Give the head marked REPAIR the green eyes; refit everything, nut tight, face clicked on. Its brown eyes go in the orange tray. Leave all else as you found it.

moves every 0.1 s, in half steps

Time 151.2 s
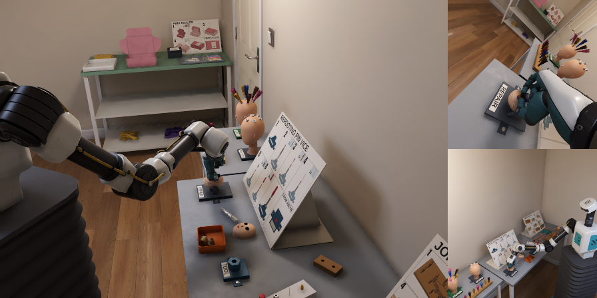C525 R479677574501600507484493598004t518533606i519560608m507545565r490542557l478541552e435629487

Rt494499500i506501500m500500502r500499502l501499502
Rt491501500i509498500m500500502r500500502l501500502
Rt490502500i507497500r500500502
Rt495503500i503496500m500500502
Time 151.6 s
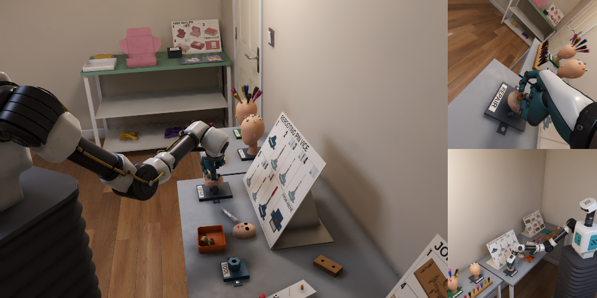C525 R479677574500600507484493598004t510533606i528560608m507545567r490541560l479540554e435629487

Rt500505499i498494499r500500501l500500501
R498498499t504508499i496492498r500500501
Rt505506499i496493498
R498498499499500502500m500500501
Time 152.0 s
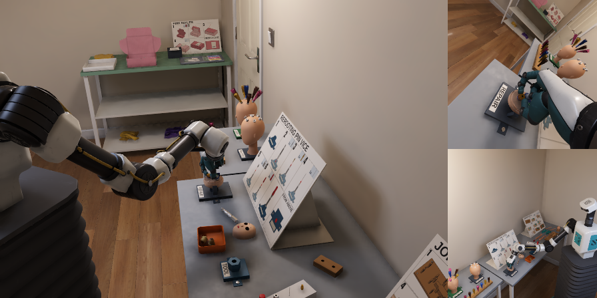C525 R479677574501600507484493598000t510537606i527555608m507545568r490541561l478540555e435629487

Rt505504498i496495497r500500501
Rt506504498l501500501
Rt506504498i495496497
Rt507504498
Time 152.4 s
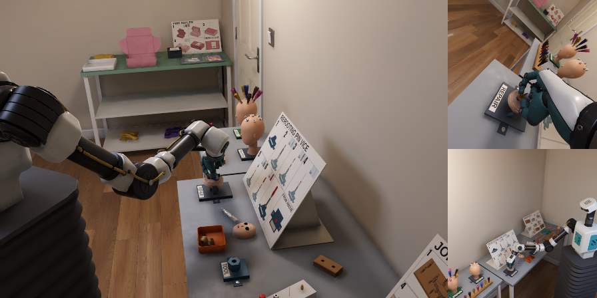C525 R479677575500600507484493599000t512535606i524557609m507545569r490541562l479540556e435629487

Rt507505497i495495497
R496498498t507505497
Rt506506497
Rt503500500i499500500
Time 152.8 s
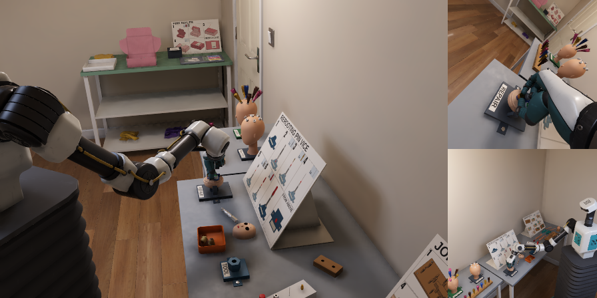C525 R479677574500600506484494599002t518534606i519558609m507545569r490541562l479540556e435629487

Rt502499500i499503500
Rt502498499i499505499
Rt500498499i500504499
Rt495499499i504502499
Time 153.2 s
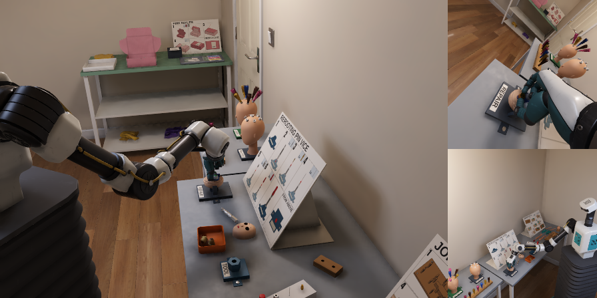C525 R479678574499600506484494599006t520532606i518562608m507545569r490541562l479540556e435629487

Rt490500500i509499500
Rt488502500i510496500
Rt492503500i507495500
Rt498505500i501494500
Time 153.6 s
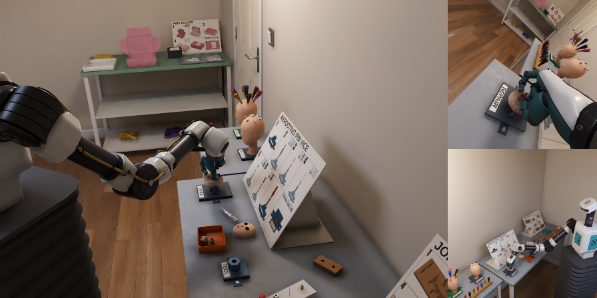C525 R479677574500600506484494599004t509533605i528559608m507545569r490541562l479540556e435629487

Rt503507499i497493498
Rt504508499i495492498
Rt505505499
Ri496495498
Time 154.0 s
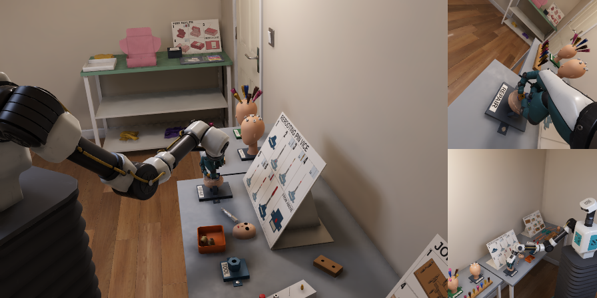C525 R479677574500600507484493599000t510537606i527556609m507545569r490541562l479540556e435629487

Rt506504498
Rt506504497i495495496
Rt507504497i496495496
Rt507505497i496495496
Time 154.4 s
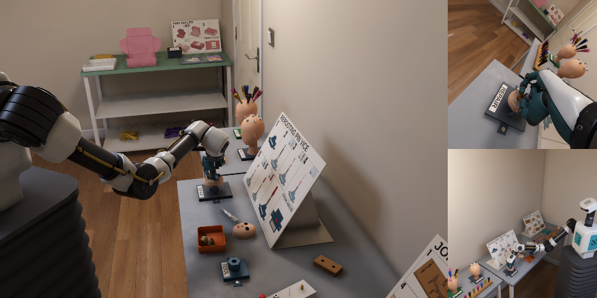C525 R479677574500600507484494599001t513535606i523557609m507545569r490541562l479540556e435629487

Rt507505497i497495497
hold
Rt504506497
Rt502499500i498501500
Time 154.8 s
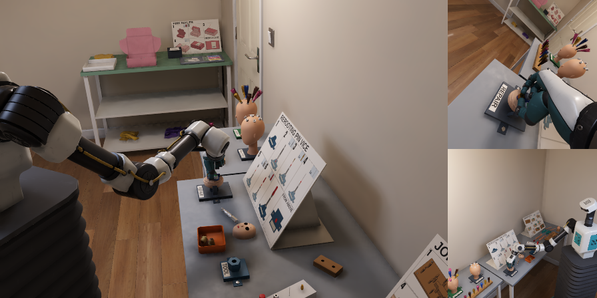C525 R479677574500600506484494599002t518534606i519558609m507545569r490541562l479540556e435629487

Rt502498500i498504500
Rt502497499i499505499
Rt497498499i502503499
Rt492500500i507500500
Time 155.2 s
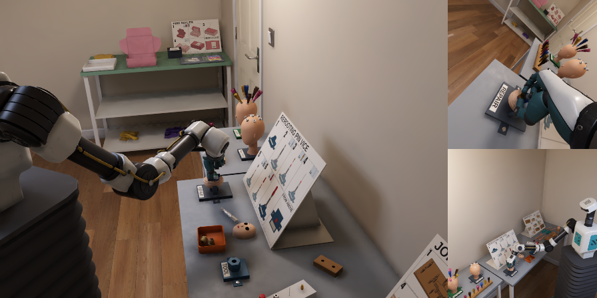C525 R479678574500600506484494599007t520531605i518562608m507545569r490541562l479540556e435629487

Rt488502500i510497500
Rt490503500i509496500
Rt495504500i503495500
Rt501506500i498493499
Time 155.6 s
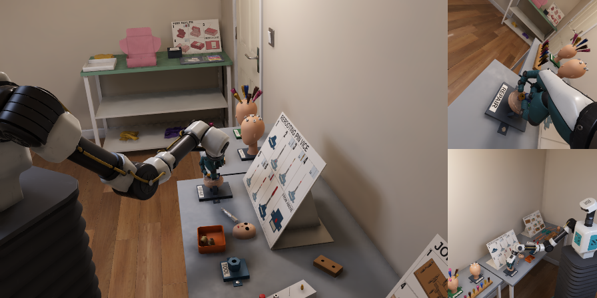C525 R479677574500600507484494599002t509534605i529559608m507545569r490541562l479540556e435629487

Rt504508499i495492498
Rt505506499
hold
Rt506504498i497495497
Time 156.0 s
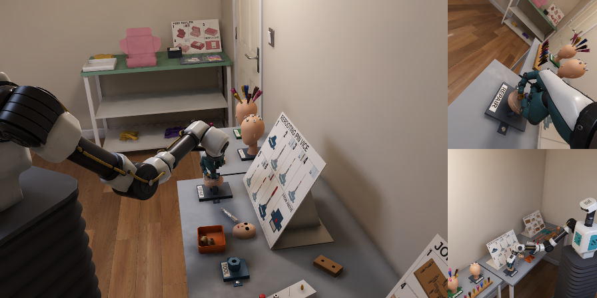C525 R479677574500600507484494599000t510537607i526556609m507545569r490541562l479540556e435629487

Ri496495496
Rt507504497i495495496
Rt507504497
Rt507505497i496495497
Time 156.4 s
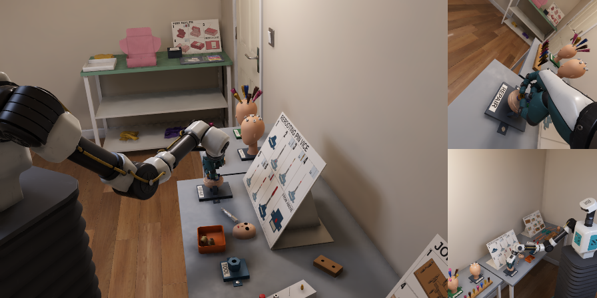C525 R479677574500600506484494599001t513535606i523557609m507545569r490541562l479540556e435629487

Rt506506497
Rt506506497
Rt504499500i499500500
Ri499503500
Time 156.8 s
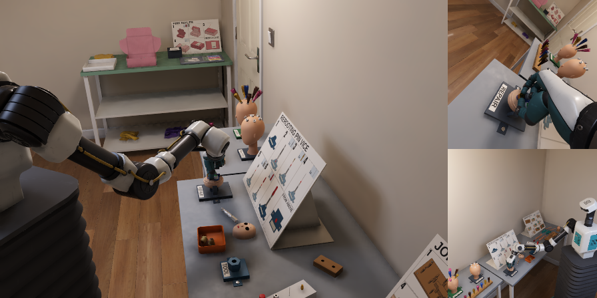C525 R479677574500600506484494599002t519534606i519558609m507545569r490541562l479540556e435629487

Rt502497499i499505499
Rt499498499i500503499
Rt494499499i505501499
Rt489501500i509498500
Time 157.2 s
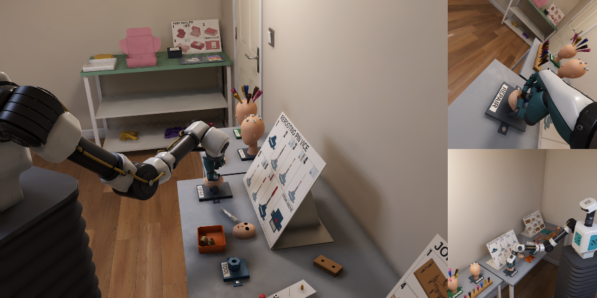C525 R479678574500600506484494599007t518531605i519562608m507545569r490541562l479540556e435629487

Rt489502500i510496500
Rt493503500i506496500
Rt499505500i500494499
Rt503507499i496492498
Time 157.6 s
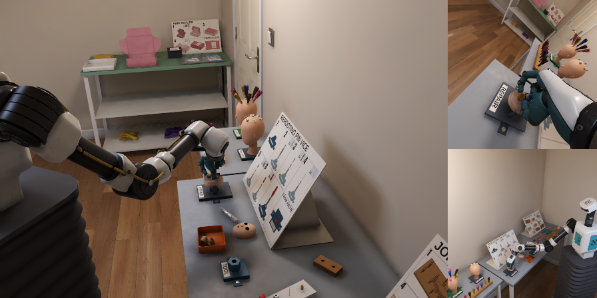C525 R479677574500600507484494599001t509535605i528558608m507545569r490541562l479540556e435629487

Rt505508499i495492498
Rt505505499
Rt505504498i496495497
Rt506504498
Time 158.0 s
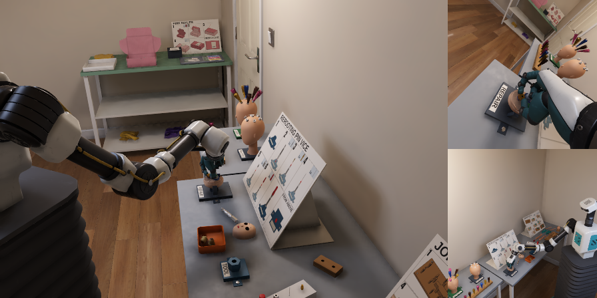C525 R479677574500600507484493599000t510537607i527556609m507545569r490541562l479540556e435629487

Rt506504497i495496496
Rt506504497
Rt507505497i496495497
Rt507505497i497495497
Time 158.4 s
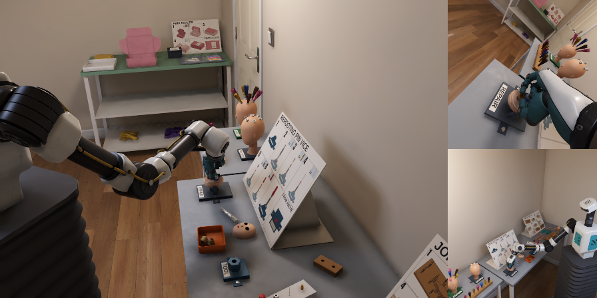C525 R479677574500600506484494599001t514535606i522558608m507545569r490541562l479540556e435629487

hold
hold
Rt502499500i498501500
Rt502498500i499504500
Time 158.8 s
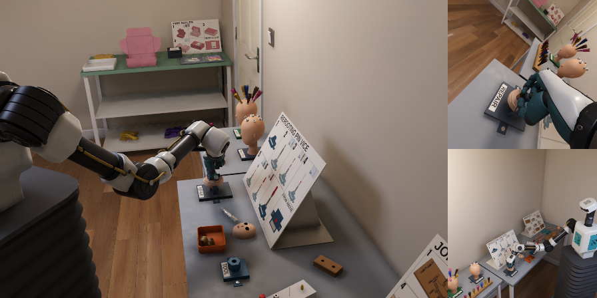C525 R479677574500600506484494599002t519534606i519558608m507545569r490541562l479540556e435629487

Rt501497500i499504500
Rt497498500i504503500
Rt491500500i508500500
Rt488502500i510497500
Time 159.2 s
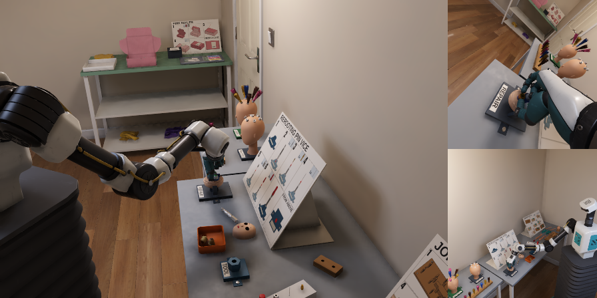C525 R479678574500600506484494599007t518531606i520562609m507545569r490541562l479540556e435629487

Rt491503500i507496500
Rt496504499i502494499
Rt502506499i498493498
Rt504508498i495492497
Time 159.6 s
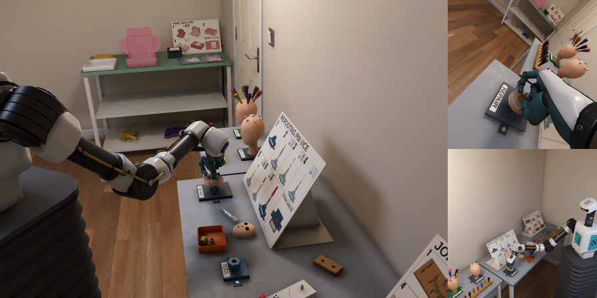C525 R479677574500600506484494599000t509536606i528556608m507545569r490541562l479540556e435629487

Rt505505499
hold
Rt505504498i496495497
Rt506504498
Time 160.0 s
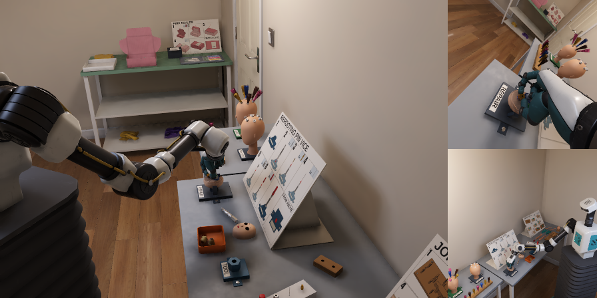C525 R479677574500600507484494599000t511536606i526556609m507545569r490541562l479540556e435629487

Rt507504498i496495497
Rt507505497i496495496
Rt507505497i496495497
hold
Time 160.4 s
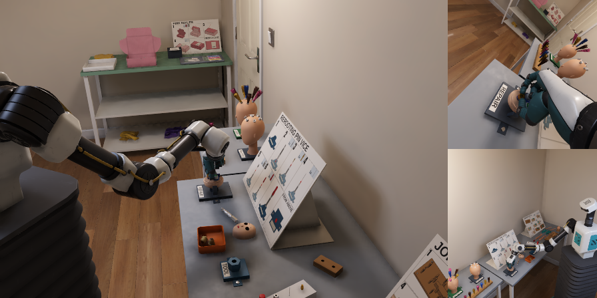C525 R479677574500600506484494599002t516534606i522558609m507545569r490541562l479540556e435629487

Rt504506497
Rt502499500i498501500
Rt502498500i498504500
Rt502497499i499505499
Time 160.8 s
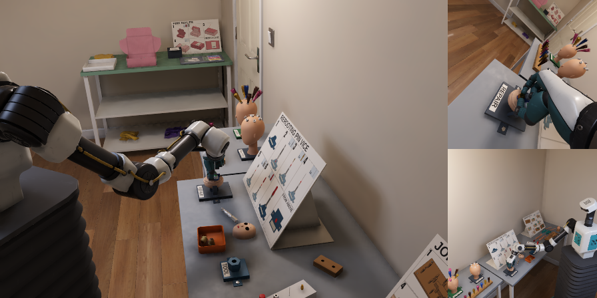C525 R479677574500600506484494599004t519533606i518560609m507545569r490541562l479540556e435629487

Rt498498499i501503499
Rt493500500i506501500
Rt489502500i510497500
Rt489503500i509496500
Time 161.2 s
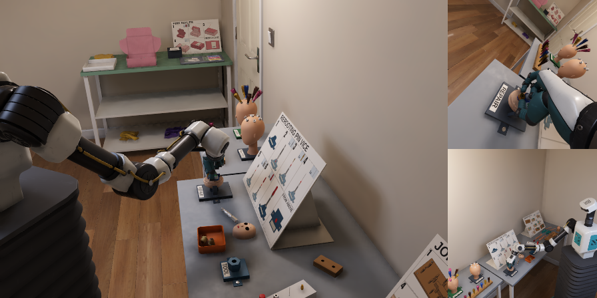C525 R479678574500600506484494599006t514532606i524562608m507545569r490541562l479540556e435629487

Rt494503500i505495500
Rt500505500i499494499
Rt504507499i496492498
Rt505506499i495493498
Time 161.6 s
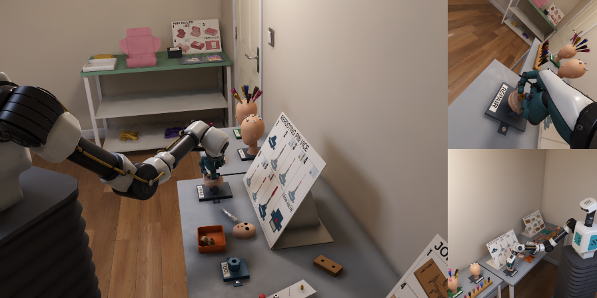C525 R479677574500600507484494599000t510536606i527556608m507545569r490541562l479540556e435629487

hold
Rt505504498i496495497
Rt506504498
Rt506504497i496495496
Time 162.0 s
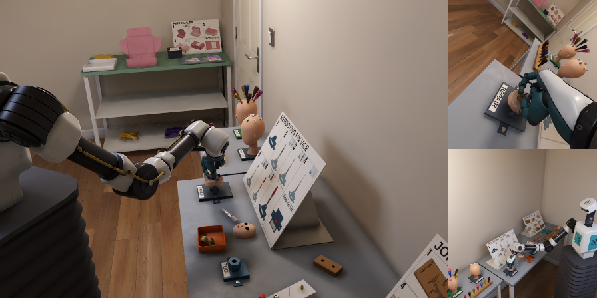C525 R479677574500600507484494599000t511536606i525556609m507545569r490541562l479540556e435629487

Rt507505497i496495496
Rt507505497i496495497
Rt507505497i497495497
Rt506506497
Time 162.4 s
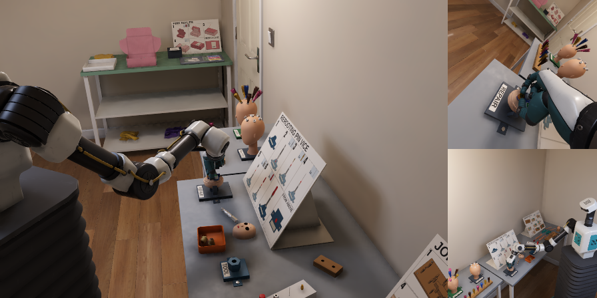C525 R479677574500600506484494599002t517534606i520558609m507545569r490541562l479540556e435629487

Rt503500500i498500500
Rt502499500i499502500
Rt502498499i499505499
Rt500498499
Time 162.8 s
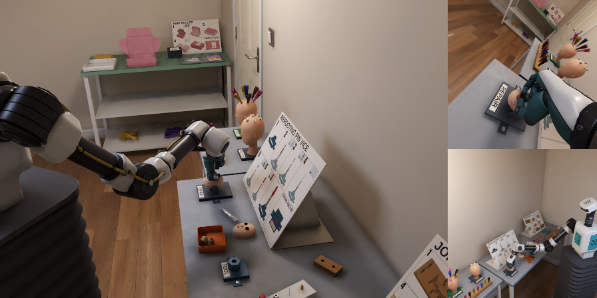C525 R479677574500600506484494599004t520533606i518561609m507545569r490541562l479540556e435629487

Rt495499499i504502499
Rt490500500i509498500
Rt488502500i510496500
Rt492503500i506495500
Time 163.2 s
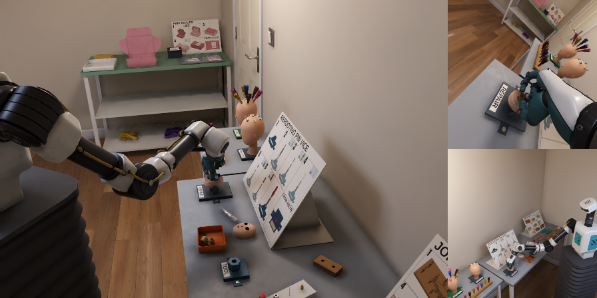C525 R479678574500600506484494599005t511532606i526561608m507545569r490541562l479540556e435629487

Rt498505500i501494500
Rt503507499i497493498
Rt505508499i496492498
Rt505505499i496495498
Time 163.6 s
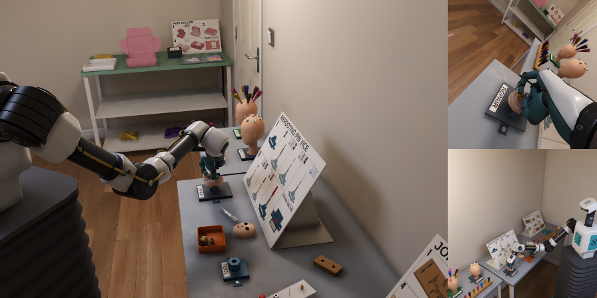C525 R479677574500600506484494599000t510537606i527556608m507545569r490541562l479540556e435629487

hold
Rt506504498i496495497
Rt506504497i496495496
Rt507504497i496495496
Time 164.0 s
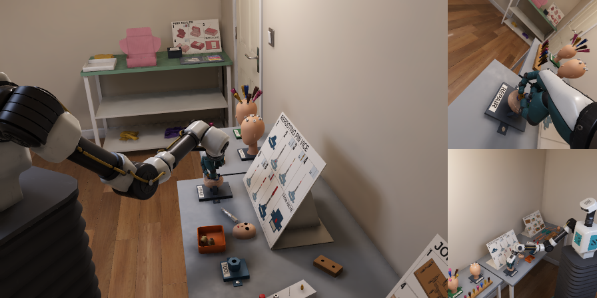C525 R479677574500600507484493599000t512536607i526556609m507545569r490541562l479540556e435629487

Rt507505497i495495496
Rt507505497i496495497
hold
Rt504506497i499494497
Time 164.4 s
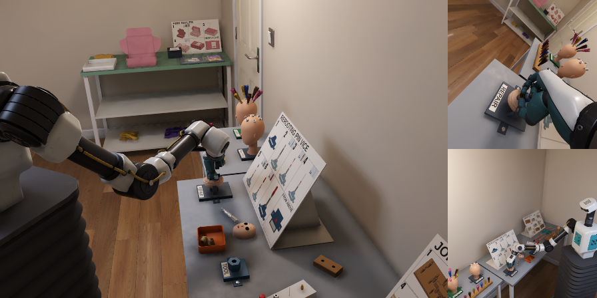C525 R479677574500600506484494599002t518534606i519558609m507545569r490541562l479540556e435629487

Rt502499500i499501500
Rt502498500i499504500
Rt501497500i499505500
Rt497498499i502503499
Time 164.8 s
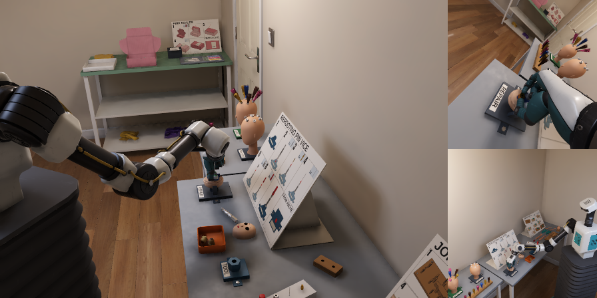C525 R479678574499600506484494599006t520532606i518561609m507545569r490541562l479540556e435629487

Rt492500500i507500500
Rt489502500i511497500
Rt490503500i509496500
Rt495504499i503495499
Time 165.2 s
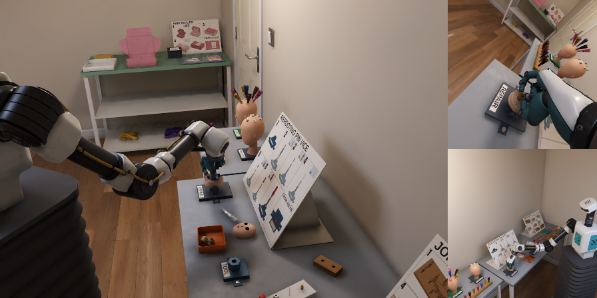C525 R479678574500600506484494599004t510533606i528560609m507545569r490541562l479540556e435629487

Rt501506499i498493498
Rt504508499i495492498
Rt505506499
Ri496495498
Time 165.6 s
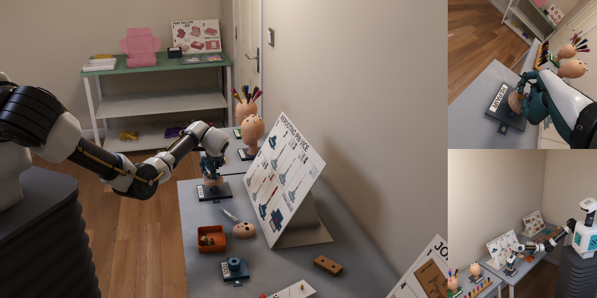C525 R479677574500600507484493599000t510537606i527556609m507545569r490541562l479540556e435629487

Rt505504498
Rt506504498i496495497
Rt507504498i496495497
Rt507504497i495495496
